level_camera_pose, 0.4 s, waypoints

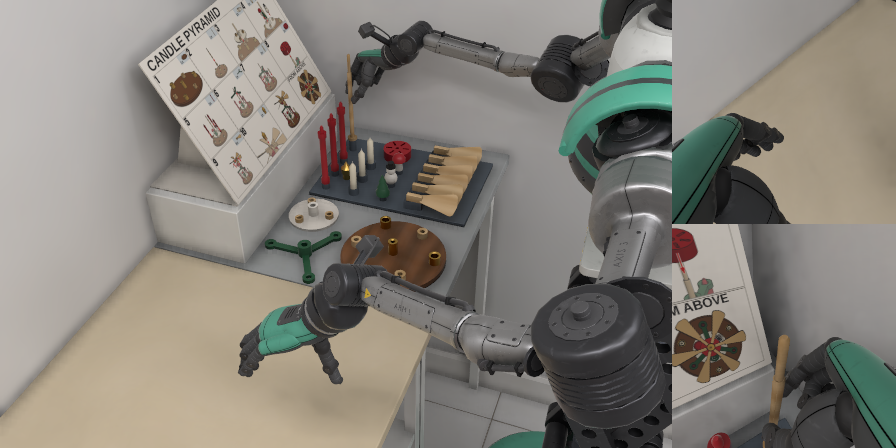R -13 917 1621, -48 86 -14, -28 0 96, 15, tips 15 26 124, 15 69 125, 6 43 74, -10 40 66, -21 39 59. L -102 849 754, 1 100 0, 94 -1 -35, 96, tips 15 12 123, 21 -106 124, 4 -106 125, -13 -107 122, -28 -104 102. Base. Camera 1075, -3 62 78, 100 6 0
R497729655452586486472500596015t500500500i500500500m500500500r500500500l500500500 L474712438501600500594499465096t500500500i500500500m500500500r500500500l500500500 B500500500

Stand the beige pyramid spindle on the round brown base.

R496730655452586486472500596008t500506500i500494500r499500500
